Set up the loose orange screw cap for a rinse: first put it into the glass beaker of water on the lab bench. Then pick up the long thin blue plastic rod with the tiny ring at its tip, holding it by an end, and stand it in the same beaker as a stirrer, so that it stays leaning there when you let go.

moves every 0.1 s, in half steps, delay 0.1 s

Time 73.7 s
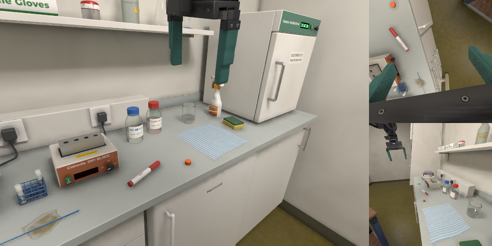C524 R509516334502599515560510421110e620436274

hold
R501504502502496499500
R504508507503490496495
R507516514505482493500
R514524522508472489497
R516534528511464486500
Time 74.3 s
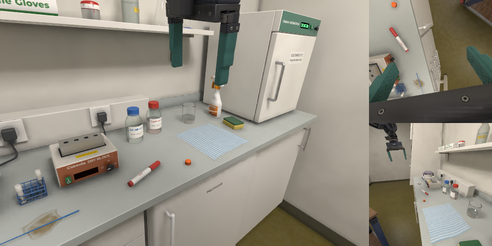C524 R510517335503599516564510424105e620436274

R516538532512460485496
R515540535514458484500
R515540535515458486496
R516542537518456486500
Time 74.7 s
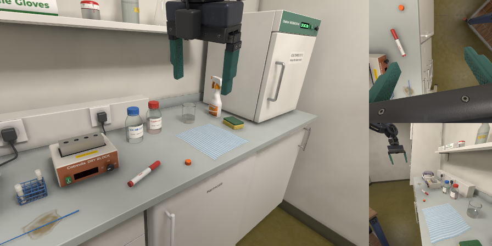C524 R513523340507597524579509440098e619436275

R516542537519456488497
R515544537519456488500
R513544538518458491496
R511546539519458493500
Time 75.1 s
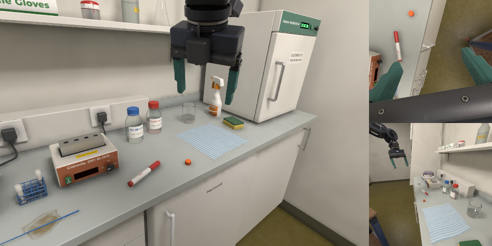C524 R515530346507593535592507462091e619436275

R510546542521456494496
R510548542521456494500
R510550542521456494497
R508550543521458496500
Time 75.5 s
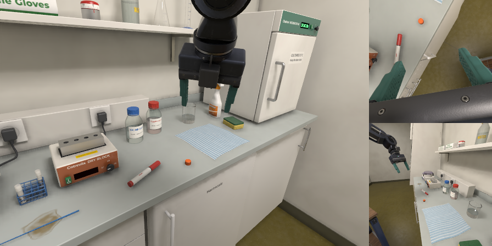C524 R517538353501589546599505487083e620436276

R507552544521458498496
R505552545522456500500
R505556545521456503496
R504558547522456504500
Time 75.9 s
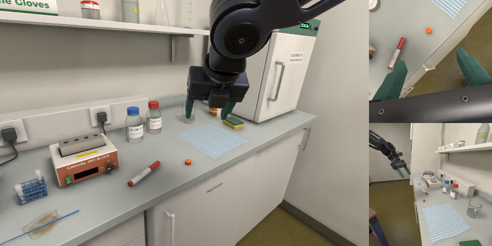C524 R518546360491582556599503512076e621436276

R502560548521458505496
R500558545521460505500
R500552540516466505500e471508504
R499546534514470506500e465510498
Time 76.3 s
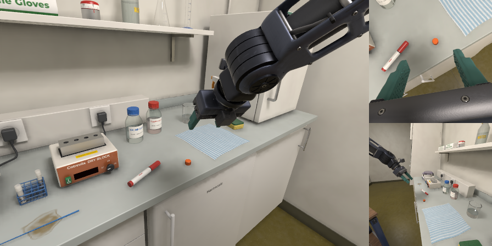C524 R519556368474575561593502536068e619437279

R499542530512474505497
R500538527511476503500
R500536527509478504500
R499536525509480504500
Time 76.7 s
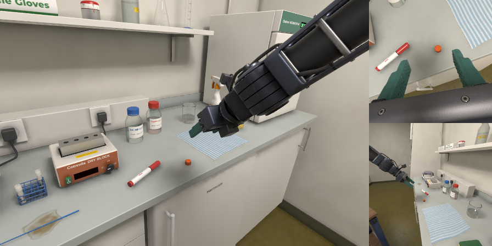C524 R519564373462569562586501551065e613439279

R499536525507480505496
R496534527509480504500
R496540531510478506500
R494546532510478506500
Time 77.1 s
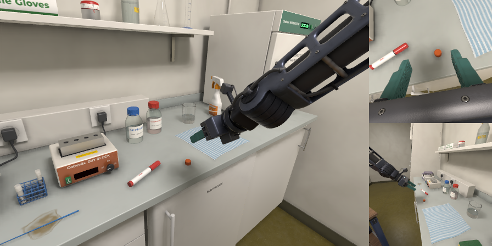C524 R519570378454566560580501560061e614441288

R494546532509478509500
R494540528506480508500
R496530522505484506500e528526587
R498518514
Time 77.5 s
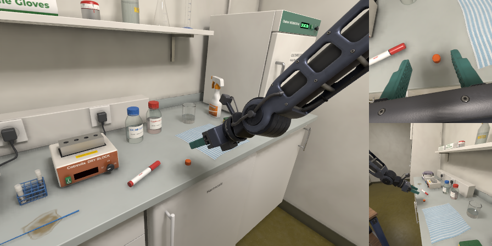C524 R518577383445561557572500570061e617445305

hold
hold
R500500500
hold
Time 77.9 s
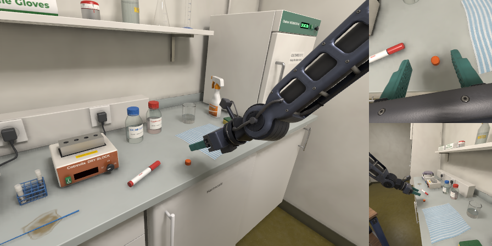C524 R518580385442559556569500572061e619447312

R500500500500498500497
R494512505
R488528513e498522544
R475554522500500500496e491542579
R469574532500500500494e490562608
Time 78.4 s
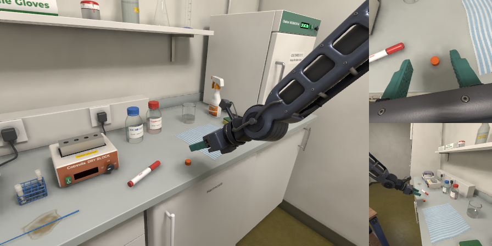C524 R517581386441559555568500573058e619448314

R465584536e490576622
R468584534e495582622
R474570524e504574606
R483556515e503558577
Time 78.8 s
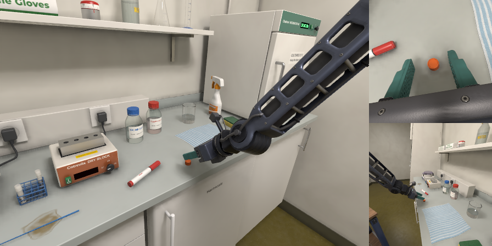C524 R512594391441559555568500573052e618459332

R490532507
R496516505
hold
hold
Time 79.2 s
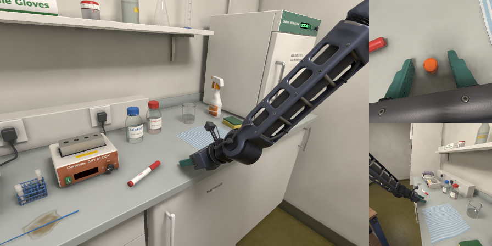C524 R510601393441559555568500573052e618467342

hold
R500500500500500500463
hold
hold
hold
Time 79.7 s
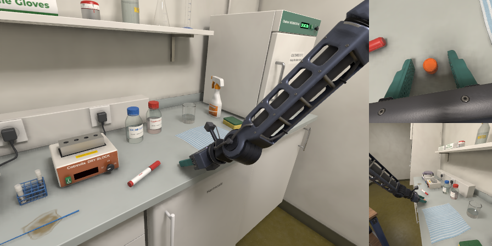C524 R510601393441559555568500573051e618467342

hold
hold
R500498500
R500484504497500499500
R501466511495500494500
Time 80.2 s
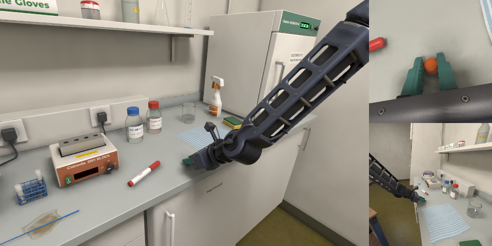C524 R510601393441559555568500573020e618467342

R501434524490502489500
R501412533487500484500
R500412536486500485500
R500432531489500488500
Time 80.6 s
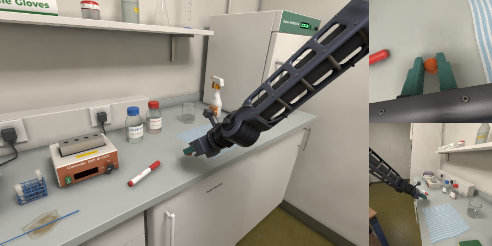C524 R510591397445565552568500573020e618460334

R499454525491500491500e477472442
R501466524495502494500e474482453
R501468524495502494500e467484449
R500470522495500494500
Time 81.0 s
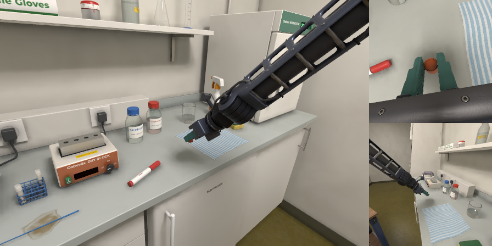C524 R510583402448571549569500573020e614454322

R499468525495500494500
R500468531495500494500
R499470537494500492500
R499472543494500492500e421510437
